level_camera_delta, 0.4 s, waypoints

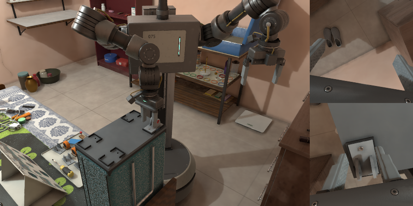R -21 587 823, -1 100 -1, -77 0 64, 44. L 384 389 804, 0 100 0, 99 0 11, 110. Base. Camera 1518, 0 52 86, 100 -1 0

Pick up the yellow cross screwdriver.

R396475518501488495500 L500500501500500500500
